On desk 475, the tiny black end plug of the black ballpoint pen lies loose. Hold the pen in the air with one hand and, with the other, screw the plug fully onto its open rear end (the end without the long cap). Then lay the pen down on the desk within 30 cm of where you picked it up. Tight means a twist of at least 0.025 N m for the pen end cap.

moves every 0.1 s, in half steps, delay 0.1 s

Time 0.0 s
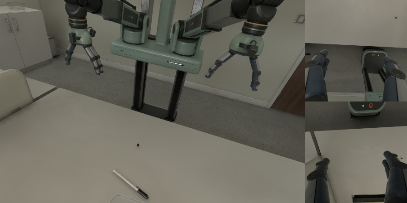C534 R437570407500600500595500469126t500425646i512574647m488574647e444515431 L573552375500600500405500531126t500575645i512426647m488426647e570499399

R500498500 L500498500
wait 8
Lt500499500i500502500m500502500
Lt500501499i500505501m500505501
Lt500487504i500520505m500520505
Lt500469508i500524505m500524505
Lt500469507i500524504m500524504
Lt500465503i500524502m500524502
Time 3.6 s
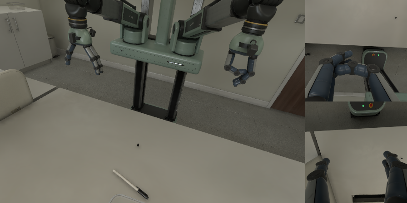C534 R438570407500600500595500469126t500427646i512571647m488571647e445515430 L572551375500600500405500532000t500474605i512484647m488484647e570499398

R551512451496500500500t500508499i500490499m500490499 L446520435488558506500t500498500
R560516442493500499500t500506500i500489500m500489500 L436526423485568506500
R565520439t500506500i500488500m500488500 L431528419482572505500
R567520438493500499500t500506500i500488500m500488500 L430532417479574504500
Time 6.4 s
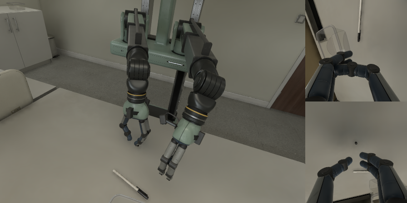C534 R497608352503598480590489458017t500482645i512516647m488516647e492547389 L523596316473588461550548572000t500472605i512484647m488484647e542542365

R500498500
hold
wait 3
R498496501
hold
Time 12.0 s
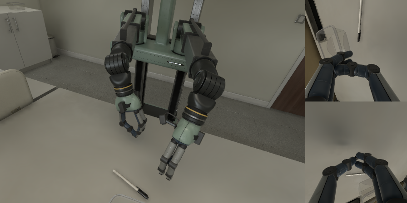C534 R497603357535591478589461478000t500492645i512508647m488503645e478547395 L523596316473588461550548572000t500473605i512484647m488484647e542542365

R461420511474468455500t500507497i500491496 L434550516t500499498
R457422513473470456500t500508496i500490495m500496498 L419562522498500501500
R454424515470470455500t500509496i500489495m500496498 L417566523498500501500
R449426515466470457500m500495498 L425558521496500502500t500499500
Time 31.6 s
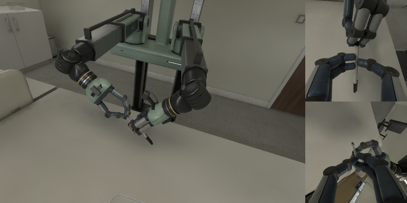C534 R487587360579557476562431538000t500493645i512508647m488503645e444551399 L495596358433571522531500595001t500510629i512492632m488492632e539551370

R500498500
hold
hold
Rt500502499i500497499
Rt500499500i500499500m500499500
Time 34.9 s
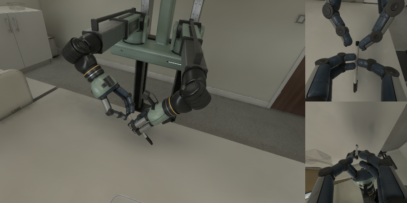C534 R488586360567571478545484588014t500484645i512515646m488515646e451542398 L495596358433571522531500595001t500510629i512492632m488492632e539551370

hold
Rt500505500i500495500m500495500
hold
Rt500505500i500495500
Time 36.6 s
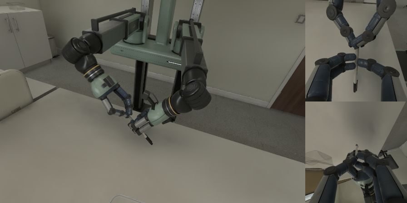C534 R488586360567571478549480585000t500494645i512510647m488503645e451543398 L495596358433571522531500595001t500510629i512492632m488492632e539551370

R496502497579582475500
R495502498591594471500t500509496i500488496m500496499
R496502500594600469500t500510495i500488495m500495498
R496502500597602470500
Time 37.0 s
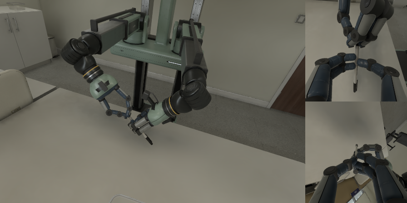C534 R487587359567571479572444540000t500494645i512509647m488502645e451543397 L495596358433571522531500595001t500510629i512492632m488492632e539551370

R496502502599604469500
R496504502599604469500i500488495
R497504504598604467500
R498502505598604467500
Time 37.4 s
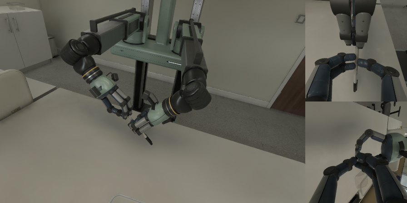C534 R487587360567571479562430463000t500494645i512509647m488502644e450543397 L495596358433571522531500595001t500510629i512492631m488492632e539551370

R498502505598604467500
R499500507599604469500
R499500507599604469500
R501500506599602469500
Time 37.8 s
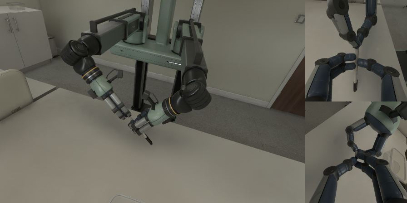C534 R486588361567571478512461409000t500494645i512509647m488502644e450544398 L495596358433571522530500595001t500510629i512492631m488492632e539551370

R503498505598602467500
R503498505598604467500
R503496505599604469500
R505496504599604469500
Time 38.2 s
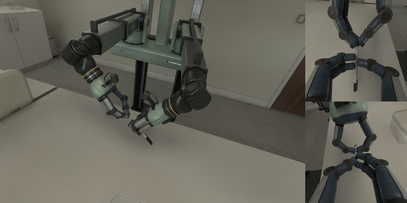C534 R487588362568571478455516412000t500494645i512508647m488502644e450544399 L495596358433571522530500595001t500510629i512492631m488492632e539551370

R505494504599604469500
R505494502599604469500 Lt500487490
R504494500599604469500
R504494500598604467500
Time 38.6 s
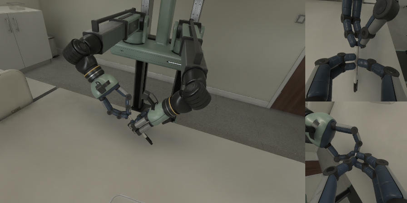C534 R488588362567571478426561471000t500494645i512508647m488502644e451544400 L495596358433571522530500595001t500510629i512492631m488492632e539551370

R504494498598604467500
R503494496599604469500
R503494496599602469500
R502494495599602469500
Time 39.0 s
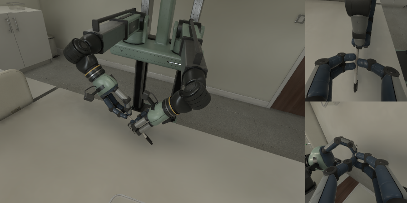C534 R488587362567571478444568548000t500494645i512508647m488502644e452543400 L495596358433571522530500595001t500510629i512492632m488492632e539551370

R502496495596602468500
R500496496585590472500
R500498496568572479500
R499498498545546486500
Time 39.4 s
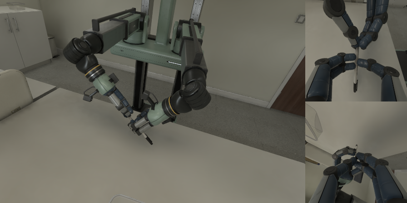C534 R489586361567571478493535593000t500494645i512509647m488502644e452543399 L495596358433571522530500595001t500510629i512492631m488492632e539551370

hold
R500498500510510497500
hold
hold
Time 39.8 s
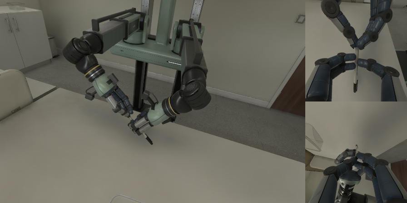C534 R488586361567571479509521597000t500494645i512509647m488502644e452543398 L495596358433571522531500595001t500510629i512492631m488492632e539551370

hold
Rt500505498i500494497m500498499
Rt500501500i500499500m500499500
Rt500498500i500502500m500502500
Rt500496500i500504500m500504500
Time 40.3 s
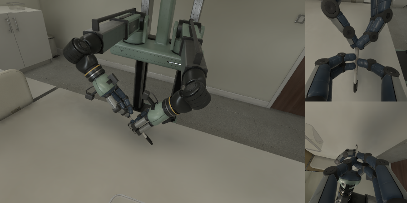C534 R489586361567571478509521597000t500493645i512509647m488502645e452543398 L495596358433571522531500595001t500510629i512492631m488492632e539551370

Rt500492499i500507499m500509500
Rt500491500m500510501
Rt500494501i500503500m500508502
Rt500498501m500505502
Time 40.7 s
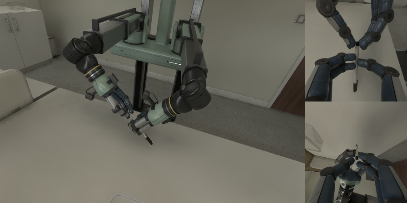C534 R489586361567571478509521597009t500486645i512515647m488509645e452543398 L495596358433571522531500595001t500510629i512492631m488492632e539551370

R501498502490492503500i500499500m500503501
R499498503477476507500
R500498504455454514500
R498500505434430521500
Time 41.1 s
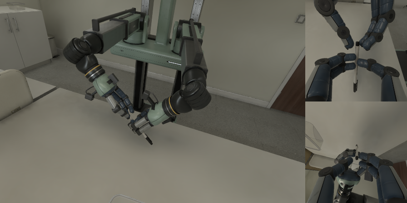C534 R489586361567571478505526597014t500484646i512516647m488514646e452543399 L495596358433571522531500595001t500510629i512492631m488492632e539551370

R498500505419416526500
R498500505411408528500
R498500505409404529500
R498502505407402530500
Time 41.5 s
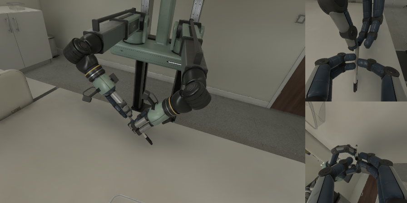C534 R488587361567571478462558572014t500484646i512515647m488515646e452543399 L495596358433571522531500595001t500510629i512492631m488492632e539551370

R496502505407402530500
R495502503407402530500
R495502503407402530500
R496502500407402530500
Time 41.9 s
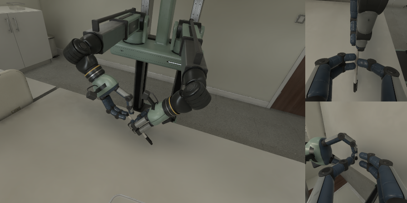C534 R488587362567571478429570506014t500484646i512515647m488515646e451543400 L495596358433571522531500595001t500510629i512492631m488492632e539551370

R496502500407402530500
R495502498407402530500
R496502497407402530500
R496500497406402528500
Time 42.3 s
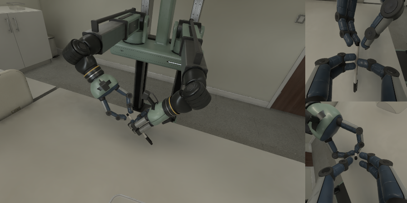C534 R487588362567571479435542437014t500484646i512515647m488515646e451544399 L495596358433571522531500595001t500510629i512492631m488492632e539551370

R497500495406402528500
R497498495406404528500
R497498495407404530500
R500496496407402530500
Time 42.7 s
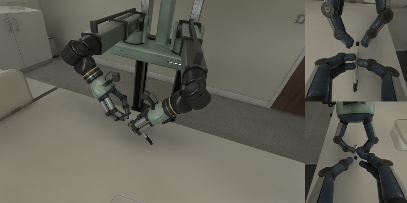C534 R487588361567571478479491403014t500484646i512515647m488515646e450544399 L495596358433571522531500595001t500510629i512492631m488492632e539551370

R500496496407402530500
R502496495407402530500
R503494496407402530500
R503494496407402530500 Lt500487491m500512493
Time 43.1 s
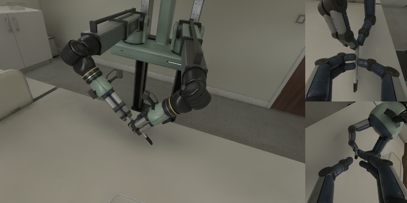C534 R487588360567571479534445424014t500484646i512515647m488515646e450544398 L495596358433571522531500595001t500510629i512492631m488492632e539551370

R504494498407402530500
R504494498407402530500
R504494500406402528500
R504492500406402528500
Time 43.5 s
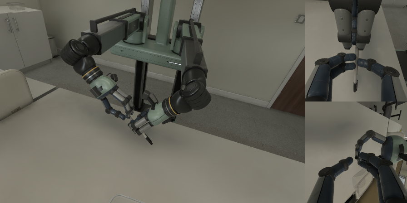C534 R487587359567571479570430488014t500484646i512515647m488515646e451543397 L495596358433571522531500595001t500510629i512492631m488492632e539551370

R504494503406402528500
R504494503406404531500
R505494504413410527500
R503496505427424524500
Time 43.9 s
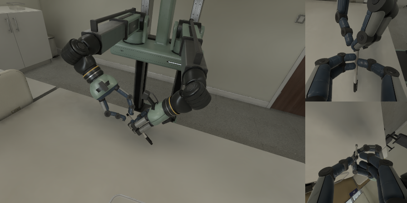C534 R488587360567571479567454559014t500484646i512515647m488515646e451543397 L495596358433571522531500595001t500510629i512492631m488492632e539551370

R502496504446444517500
hold
R500498500485484506500
hold
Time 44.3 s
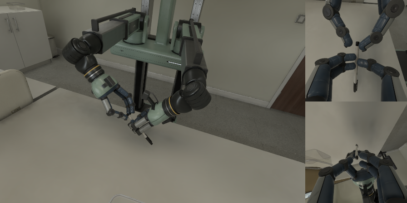C534 R488586360567571478543486589014t500484646i512515647m488515646e452543398 L495596358433571522531500595001t500510629i512492631m488492632e539551370

R500498500498498501500
hold
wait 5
Rt500505500i500495500m500496500
Rm500495500
